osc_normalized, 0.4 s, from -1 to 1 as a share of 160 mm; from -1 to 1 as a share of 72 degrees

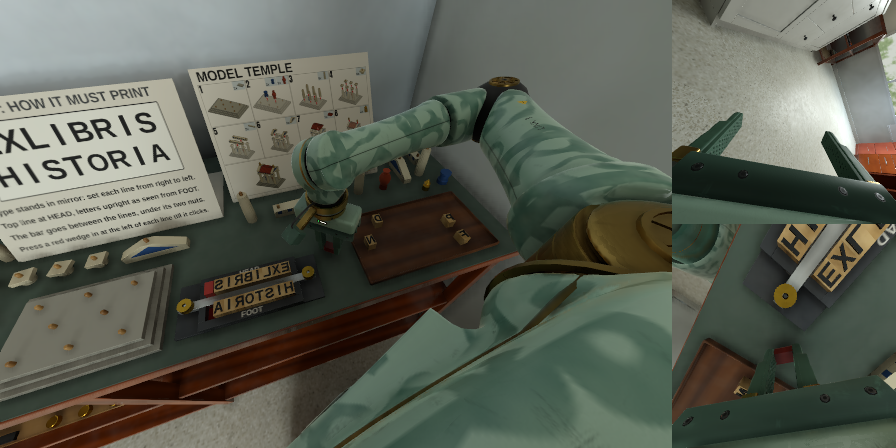R 401 -199 832, -1 -1 -100, 87 50 -1, 24. L -98 413 401, -86 11 -49, -28 70 65, 110. Base. Head -38 51. Camera 186 -47 1233, 49 -39 -78, -62 -79 0

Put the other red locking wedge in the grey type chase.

[0.033, 0.268, 0.255, -0.001, -0.004, -0.118, 1.00, 0.000, 0.000, 0.000, 0.000, 0.000, 0.000, -1.00, 0.000, 0.000, 0.000, 0.000, 0.000]
